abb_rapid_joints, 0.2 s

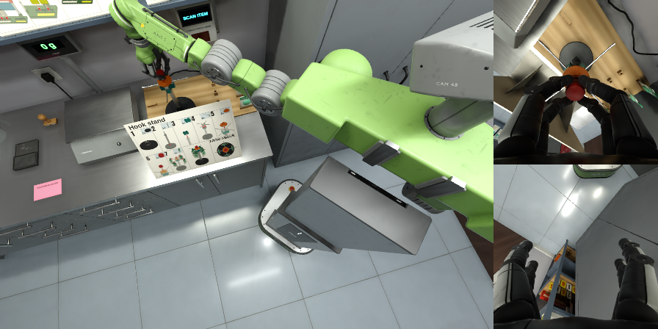R joints 2 8 74 25 129 136 37, 579 -210 142, 0 0 -100, 0 100 0, 126, tips 18 -74 147, 18 74 147, -18 74 147, -18 -74 147. L joints 100 72 23 14 52 -138 139, -24 819 302, -1 1 -100, 99 10 -1, 6, tips 18 11 147, 18 -11 146, -18 -10 146, -18 10 146. Torso joints 820. Base. Camera -322 165 1032, 24 20 -95, 58 -81 -2
T_ROB_R: MoveAbsJ [1.8,8.1,73.8,24.6,129.3,135.6,37.5], vmax, fine, tool0;
T_ROB_R: g_MoveTo 126.1;
T_ROB_R: Set_thumb [18.4,-73.8,146.7];
T_ROB_R: Set_index [18.4,73.6,146.7];
T_ROB_R: Set_middle [-18.4,73.6,146.7];
T_ROB_R: Set_ring [-18.4,-73.6,146.7];
T_ROB_L: MoveAbsJ [99.5,71.9,22.6,13.9,52.0,-137.9,138.6], vmax, fine, tool0;
T_ROB_L: g_MoveTo 6.3;
T_ROB_L: Set_thumb [18.5,10.9,146.5];
T_ROB_L: Set_index [18.4,-11.4,146.4];
T_ROB_L: Set_middle [-18.4,-10.3,146.0];
T_ROB_L: Set_ring [-18.4,10.3,146.2];
Set_torso [820.0];
Set_base [0.0,0.0,0.0];

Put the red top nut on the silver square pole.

T_ROB_L: MoveAbsJ [99.6,70.7,23.6,13.9,52.5,-137.8,138.6], vmax, fine, tool0;
T_ROB_L: g_MoveTo 7.0;
T_ROB_L: Set_thumb [18.7,10.5,146.4];
T_ROB_L: Set_index [18.4,-12.2,146.7];
T_ROB_L: Set_middle [-18.4,-10.1,145.7];
T_ROB_L: Set_ring [-18.4,11.2,146.5];
Set_base [0.1,0.0,0.0];
